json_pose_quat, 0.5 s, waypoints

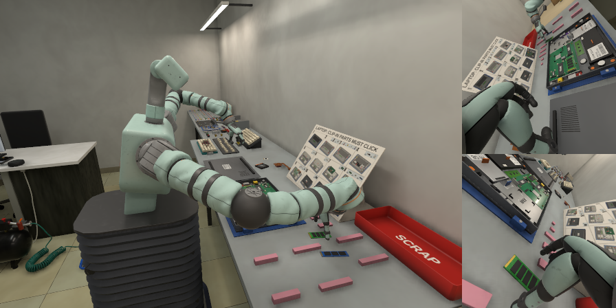R 574 -329 31, 1 0 -100, 19 98 0, 58, tips 13 -9 104, 13 87 104, 5 37 62. L 448 253 163, 1 1 -100, -57 82 0, 25, tips 13 -13 90, 13 -65 92, 6 -37 62. Base. Camera 127 -943 534, 22 92 -32, 97 -25 -3
{"right": {"position": [0.574, -0.329, 0.031], "rotation": [0.003, 0.097, 0.995, 0.000], "gripper": 0.058, "thumb": [0.013, -0.009, 0.104], "index": [0.013, 0.087, 0.104], "middle": [0.005, 0.037, 0.062]}, "left": {"position": [0.448, 0.253, 0.163], "rotation": [0.004, -0.298, 0.955, 0.002], "gripper": 0.025, "thumb": [0.013, -0.013, 0.090], "index": [0.013, -0.065, 0.092], "middle": [0.006, -0.037, 0.062]}, "base": [0.000, 0.000, 0.000]}

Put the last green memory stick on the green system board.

{"right": {"position": [0.572, -0.327, 0.005], "rotation": [-0.003, 0.101, 0.995, -0.001], "gripper": 0.028, "thumb": [0.012, 0.011, 0.091], "index": [0.013, 0.065, 0.091]}, "left": {"gripper": 0.026}}
